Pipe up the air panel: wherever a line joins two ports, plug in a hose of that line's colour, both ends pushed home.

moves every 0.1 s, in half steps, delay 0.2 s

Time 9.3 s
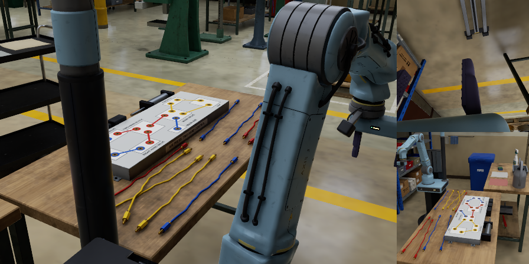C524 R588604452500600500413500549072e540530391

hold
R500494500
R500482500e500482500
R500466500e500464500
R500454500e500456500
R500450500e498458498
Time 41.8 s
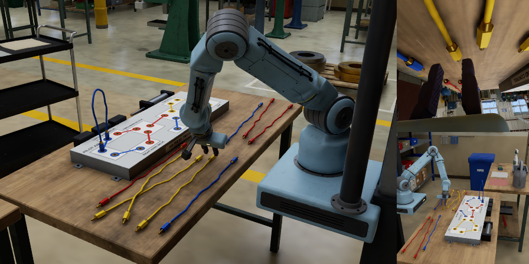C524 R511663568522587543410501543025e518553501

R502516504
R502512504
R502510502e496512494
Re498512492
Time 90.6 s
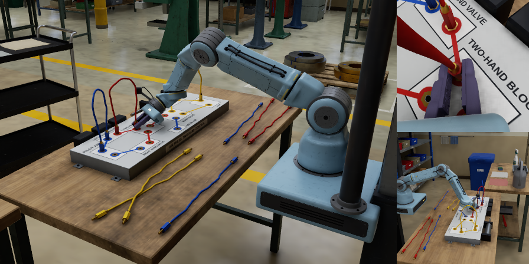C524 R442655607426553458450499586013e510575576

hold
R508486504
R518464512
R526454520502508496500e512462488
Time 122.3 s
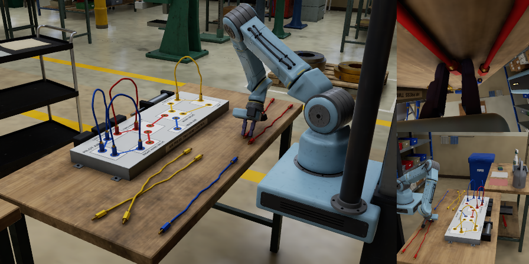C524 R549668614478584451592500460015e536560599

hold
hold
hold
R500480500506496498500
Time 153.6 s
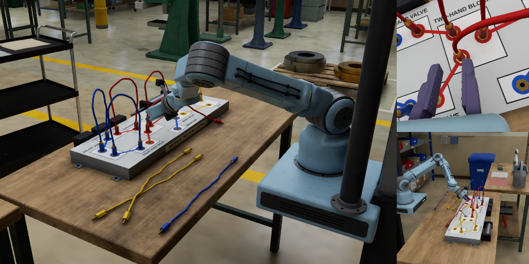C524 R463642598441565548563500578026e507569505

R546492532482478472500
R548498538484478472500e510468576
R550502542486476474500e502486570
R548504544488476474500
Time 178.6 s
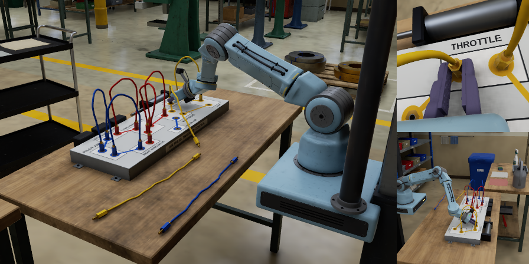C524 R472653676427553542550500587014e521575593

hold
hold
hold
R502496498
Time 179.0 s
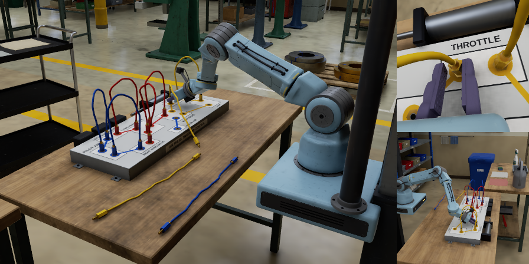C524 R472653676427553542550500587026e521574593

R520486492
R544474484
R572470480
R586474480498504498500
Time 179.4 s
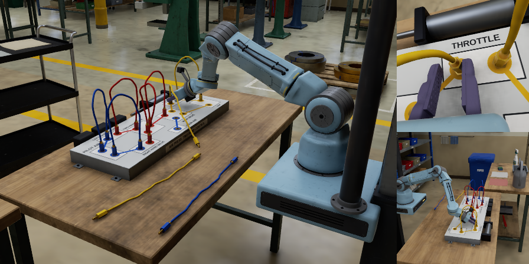C524 R474651675427553542550500587026e522572593

R584474478494516492500
R574470476492528486500
R562464464490532484500
R552462452486534484500
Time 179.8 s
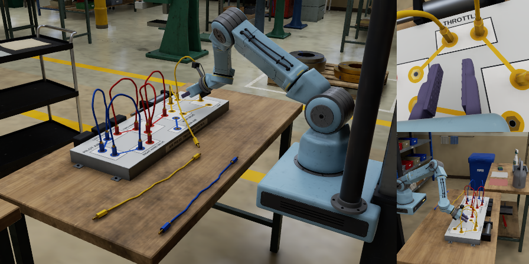C524 R491645670430556545554501584026e527560590

R534468432484534484500
R518476414484532484500
R508484404482530484500
R502490398480530484500
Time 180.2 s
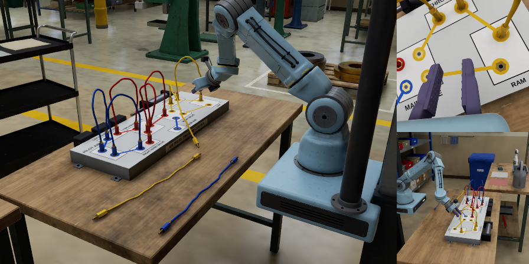C524 R502638659449567553573501569026e528546575

R496494394480528486500
R494496394478526486500
R496496406480522488500
R496494414482518492500
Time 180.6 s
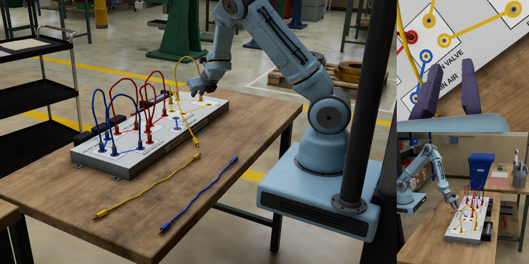C524 R502635637468580552586501551026e532534559

R494498412480514492500
R494504408478512490500
R494512406476512490500e520492504
R494520418476508490500
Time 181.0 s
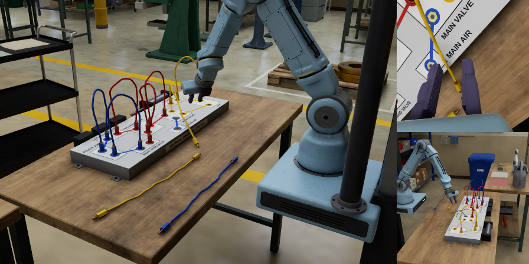C524 R501634617481588543592501539026e546525561

R496522440478506492500
R500514474486504496500
hold
hold
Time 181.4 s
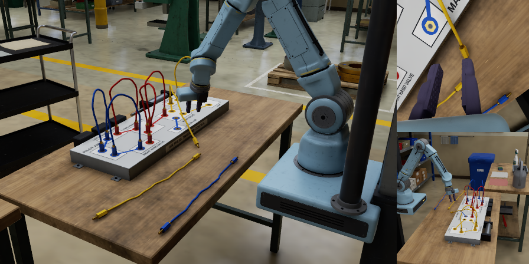C524 R500638600490595529594500533026e548525563

R500500500
hold
R500510500496498500500
R502536500486496496500
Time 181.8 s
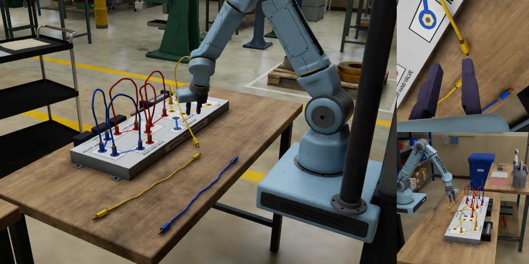C524 R500638599491596527595500533026e548525564

R504564500476494490500
R506580500472492488500
R508582498472492490500
R506570498472492490500
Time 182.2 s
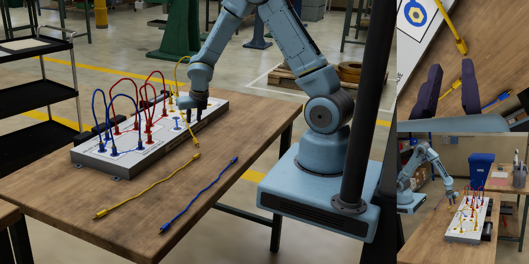C524 R501648599495599514593500536026e547530573

R504552498474492490500
R502538498478494490500
R502528498486496494500
R502522498494498498500
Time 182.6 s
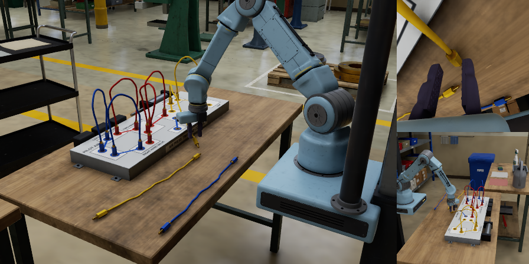C524 R502662598503600494591500542026e544543591

R500518498
R500514500
R500510500
hold
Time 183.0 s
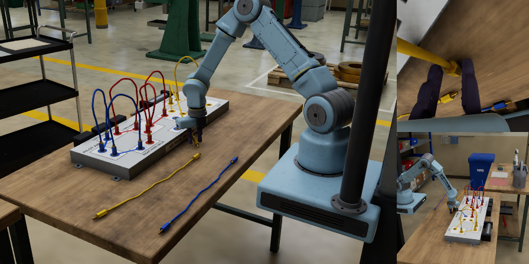C524 R502667598505599490590500543026e544548596

hold
R500498500500500500474
hold
R500500500
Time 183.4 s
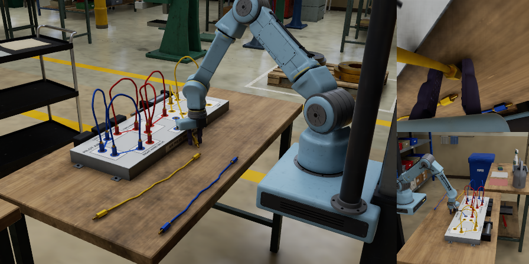C524 R502668598505599490590500543026e543549596

hold
hold
hold
hold
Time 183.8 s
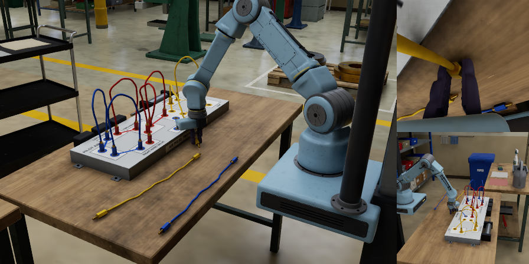C524 R502667598505599490590500543014e543549596

hold
R500482500504498502500
R500460504510494504500
R496448512518488508500
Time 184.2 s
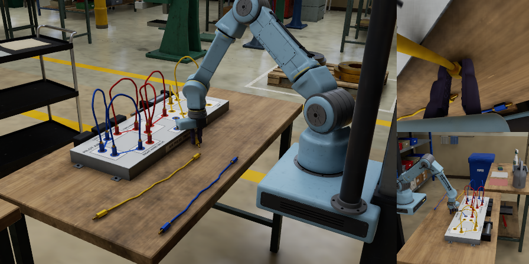C524 R502667598505599490590500543014e543549596

R488446524524484514500
R482444538526484516500
R480446550526484516500
R476452558526484516500
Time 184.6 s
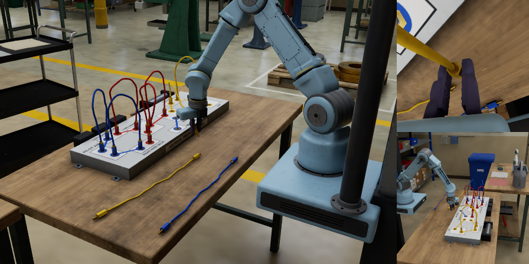C524 R500654603495600507585500553014e547538586

R474456562526482518500
R472460566526482520500
R472464568524484520500
R472470568524484522500
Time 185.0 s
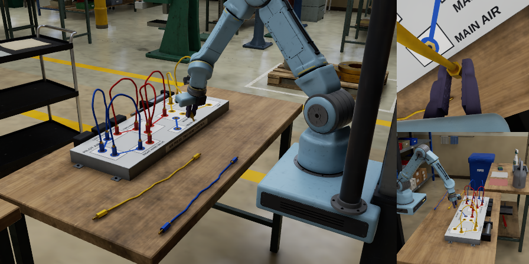C524 R495645615482596523578500562014e549533582

R472476570524482522500
R468484572522482522500
R468490574522484522500
R468496574522482524500e450530494
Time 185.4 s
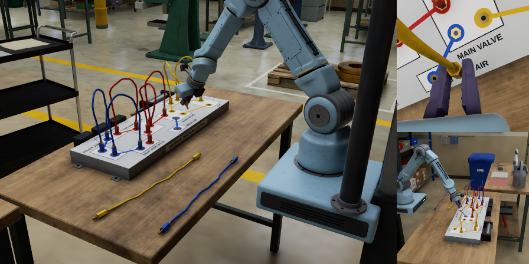C524 R489639630463586535570500572014e548533580

R466502568520482526500e456540512
R468512566520484526500e460548522
R468518554520484526500
R470524538518484526500
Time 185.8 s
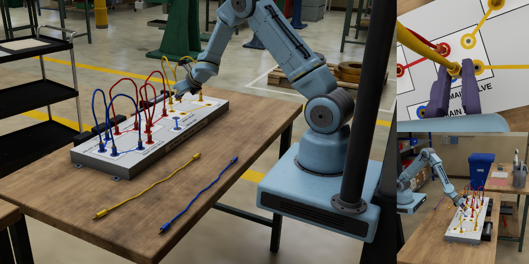C524 R482639646444572541559501580014e539539580

R474528526514486524500
R478528516508490514500
R482524510
R490514504
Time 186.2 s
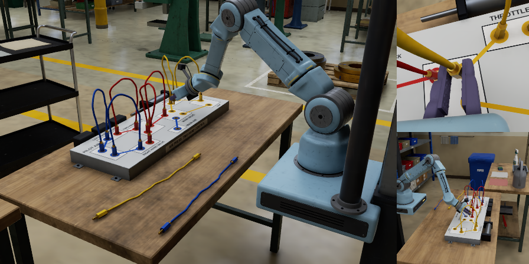C524 R475644653428556542550500587014e533550587

hold
hold
R500500500
R500502500
R500510500
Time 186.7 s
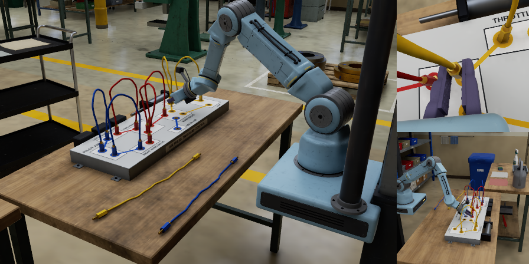C524 R473647654427555541549500587014e531554589

R502516500
R500516500
R500514500
R500514500
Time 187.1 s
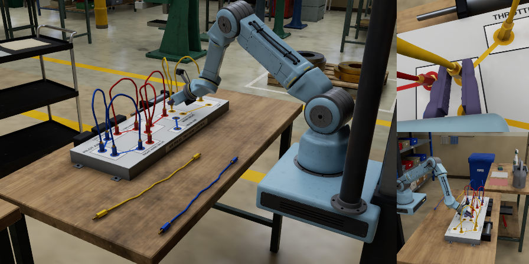C524 R473649654427555541549500587014e530556590

R500516500
R500518500
R500516500
R500514500500500500500
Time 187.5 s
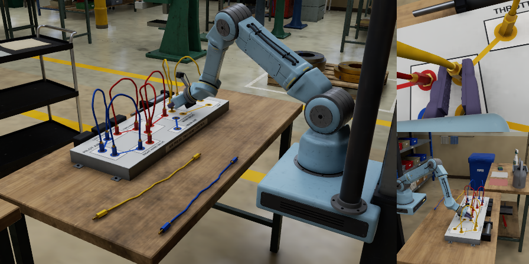C524 R473652654427555541549500587014e529558590

hold
hold
hold
R500516500
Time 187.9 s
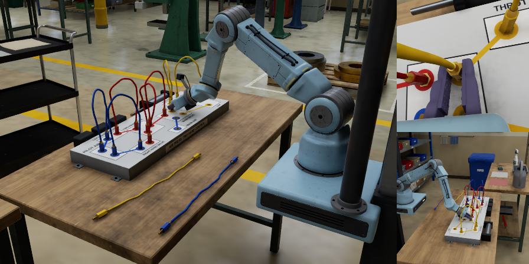C524 R473653654427554541549500587014e528560591

R500528500
R500538500
R500546500
R500540498
R500538500
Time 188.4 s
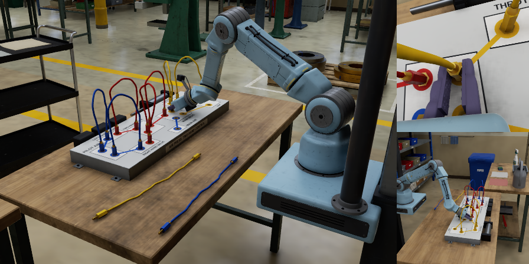C524 R473655654426553542549500587014e527562592

R500528500
R500514500
R500504500
R500494500
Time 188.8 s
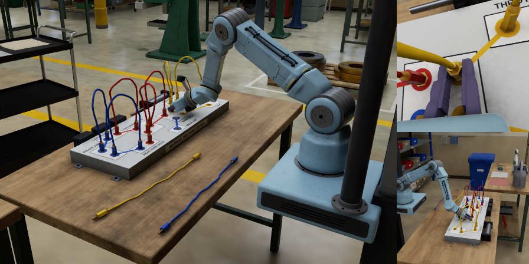C524 R473655654426552542549500587014e527562592

hold
R500492500
hold
hold
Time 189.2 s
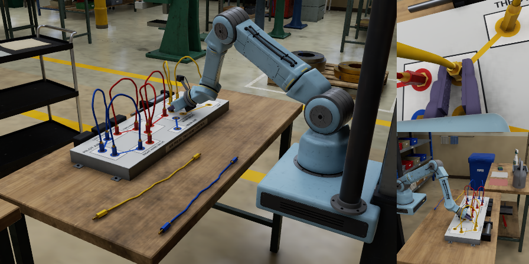C524 R473655654427554541549500587014e527561591

R500492500500500500512
hold
hold
hold
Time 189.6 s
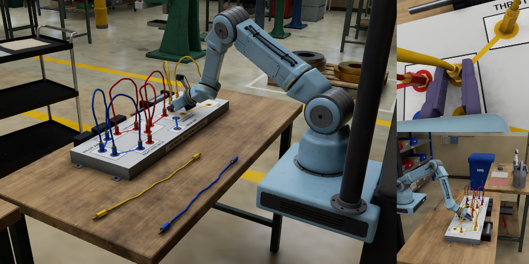C524 R473654655427555541549500587023e528560591

R508492496
R522470492
R534454486498494496500
R540456480494482488500
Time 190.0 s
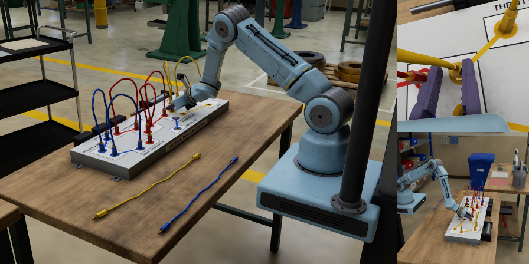C524 R474652654427555541549500587026e528559591

R542462474490474482500e560446508
R546466470490470478500
R546472460492470476500
R538480450492470476500
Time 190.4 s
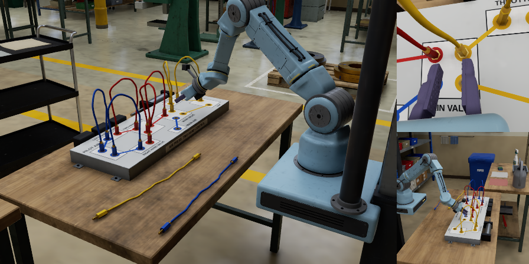C524 R484643649428563528536500593026e538548590

R528486440494470476500
R522492434496470474500
R514498430496470474500
R510502430498470476500
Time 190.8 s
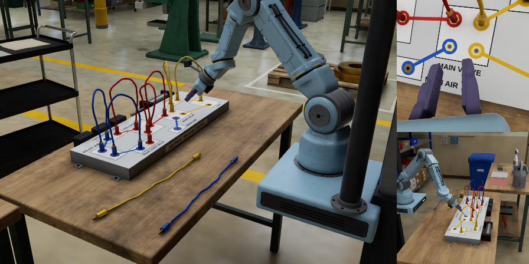C524 R491638638436576510514499599026e545539586

R506506430500470476500
R504506430500470476500
R502506428502470474500
R504506430504470476500
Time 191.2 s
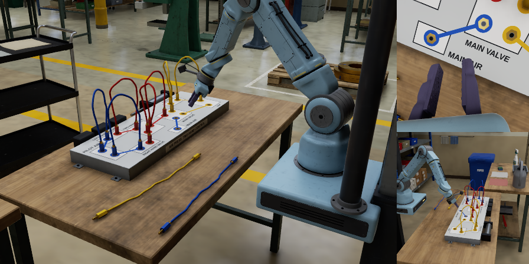C524 R493639622451587496491500600026e543535577

R502506428506470476500
R504504430508470476500
R502504430508470478500
R502506430508472478500
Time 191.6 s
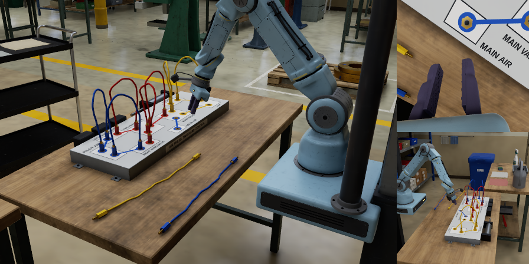C524 R494640607469595490469500595026e538532566

R504508428510470478500
R504508430512470480500
R504508432514472480500
R502512432514472480500
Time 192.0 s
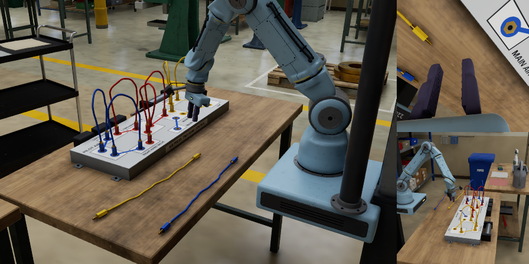C524 R495641591487599492448500585026e534531553

R502518432516470480500
R504526436516470482500
R502530442518470484500
R502534452518470486500e472532416
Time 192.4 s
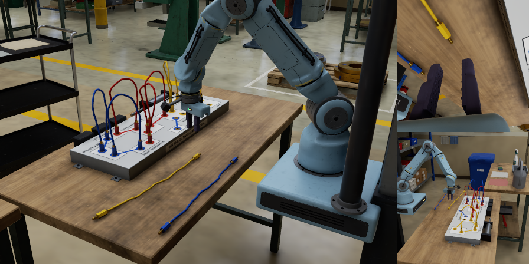C524 R496645576502600503430500571026e530532537

R502534462518472486500e468542406
R500530470520472486500e474548406
R500520480516478490500e486534434
R500510492508488496500
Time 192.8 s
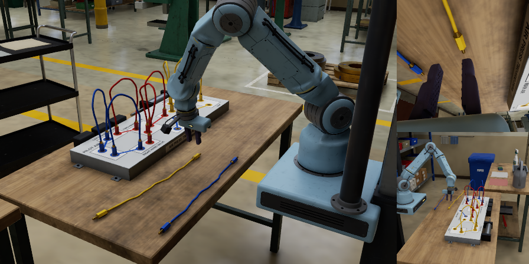C524 R496652566511598518416500554026e524539519

R500502500
hold
hold
R502522514512504492500e476544462
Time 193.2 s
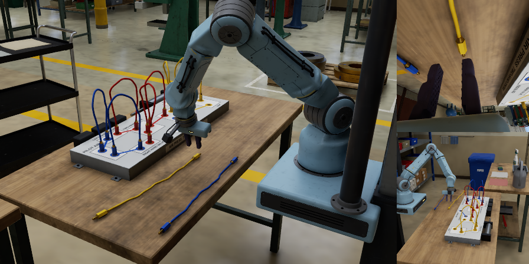C524 R496654565513596524412500547026e522544511

R504542526524506486500e454588432
R502546524530506484500e456600430
R506538522528508484500
R506530514520506488500
